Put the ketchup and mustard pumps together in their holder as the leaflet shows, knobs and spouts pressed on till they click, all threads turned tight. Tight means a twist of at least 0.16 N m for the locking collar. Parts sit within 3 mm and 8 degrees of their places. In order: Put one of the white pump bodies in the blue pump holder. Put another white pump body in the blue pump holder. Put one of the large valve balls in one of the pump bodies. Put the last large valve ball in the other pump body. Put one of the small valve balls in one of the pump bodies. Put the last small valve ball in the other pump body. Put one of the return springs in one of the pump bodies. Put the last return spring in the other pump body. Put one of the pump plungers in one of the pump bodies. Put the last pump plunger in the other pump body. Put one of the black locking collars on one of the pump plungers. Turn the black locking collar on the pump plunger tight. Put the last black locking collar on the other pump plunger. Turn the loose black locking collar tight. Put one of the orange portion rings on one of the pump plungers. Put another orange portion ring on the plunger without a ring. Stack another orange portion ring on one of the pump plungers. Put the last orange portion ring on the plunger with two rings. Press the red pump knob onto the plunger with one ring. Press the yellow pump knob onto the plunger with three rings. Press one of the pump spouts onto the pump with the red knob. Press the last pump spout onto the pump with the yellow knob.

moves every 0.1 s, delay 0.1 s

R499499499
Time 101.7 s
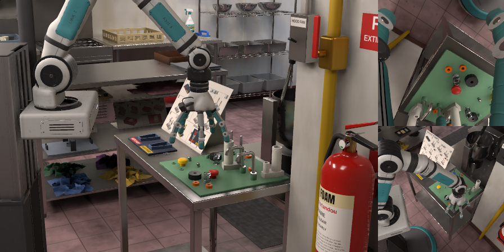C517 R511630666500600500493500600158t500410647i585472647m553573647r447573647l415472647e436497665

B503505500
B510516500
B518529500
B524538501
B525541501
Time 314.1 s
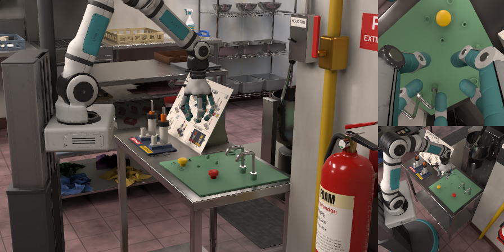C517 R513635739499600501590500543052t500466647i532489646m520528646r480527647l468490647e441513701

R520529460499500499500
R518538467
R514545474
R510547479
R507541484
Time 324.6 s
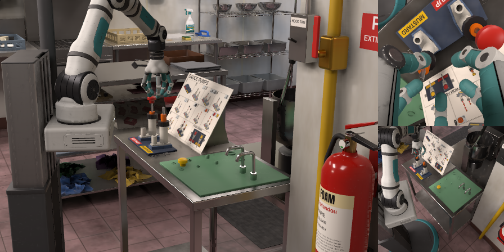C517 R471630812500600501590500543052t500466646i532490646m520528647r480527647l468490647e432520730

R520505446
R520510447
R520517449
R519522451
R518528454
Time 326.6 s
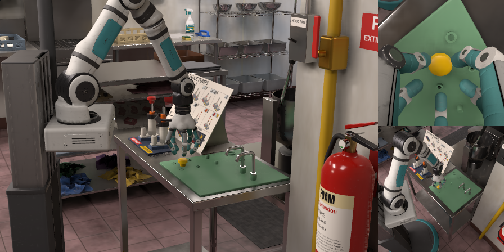C517 R497673749500600500590500543052t500466646i532490646m520528647r480527647l468490647e453523717

R498520498t500504500i495501500m497496500r503496500l505502500
R499513499m497496500r503496500
R499505499t500504500i495501500m497496500r503496500l505501500
Rt500504500i495502500m497496500r503496500l505501500
R499499499t500504500i495502500m497496500r503496500l505501500
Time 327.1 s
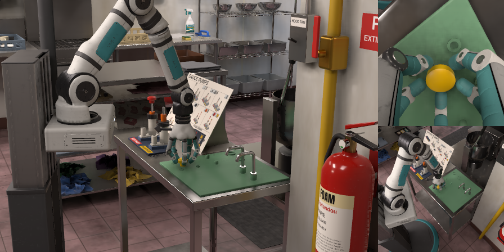C517 R497679749500600500590500543041t500471646i527491647m517523647r483523647l474491647e457527720

Rt500504500i495502500m497496500r503496500l505502500
Rt500504501i495502500m497496500r503496500l506502500
R499497500t500504501i500500499m500499500r500499500l501500500
R498488501t500511494i483505491m490486491r510486491l517506490
R497477505t500522486i468510478m480473478r520473478l532511477
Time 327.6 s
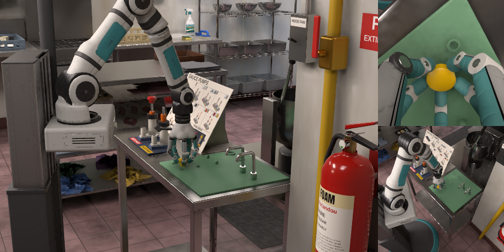C517 R497677749500600500590500543034t500476647i524492647m515520647r485520647l477492647e456526719

R494465513t500530478i459513467m474465466r526465465l541514465
R491457520t500528480m475466467r525466467l540513467
R490454525i461513469m475467468r524466468
R489455527t500527482
R489456528l539513468
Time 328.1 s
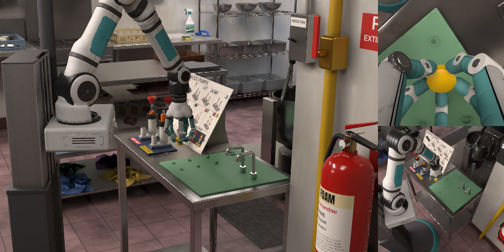C517 R492656760501600500590500543031t500478645i522493646m514519646r487520646l478493646e442517715

R489456528
R489456529
R488458531
R486464535
R484470540
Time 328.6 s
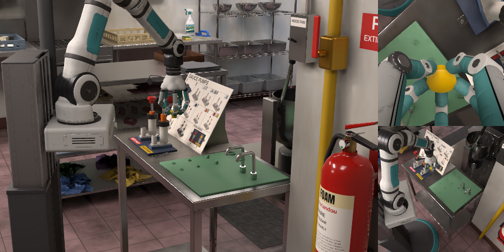C517 R486634777501600500590500543031t500478645i522493646m514519646r487520646l478493646e432513713

R483481544
R483490547
R482497548
R482500546
R487508533
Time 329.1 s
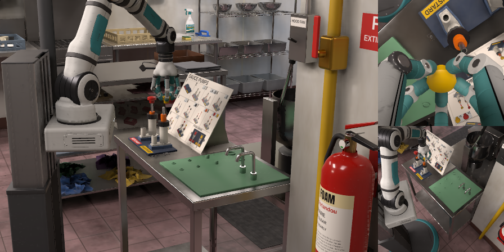C517 R477629802500600499590500543031t500478645i522493646m514519646r487520646l478493646e433518724

R493514518
R497511506
Rm474467467r524465467
hold
hold
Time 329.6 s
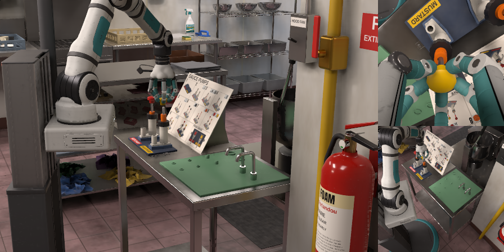C517 R475633807500600500590500543031t500478645i522493646m514519646r486520646l478493646e433520729

R500502498
R500505498500500499500
R500507498
R500506499
R500505498
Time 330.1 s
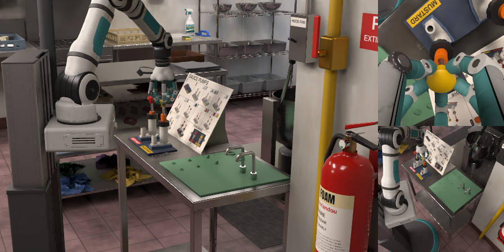C517 R476636807501600500590499543031t500478645i522493646m514519646r486520646l478493646e434521730

R500505498
hold
hold
hold
hold
R499502499
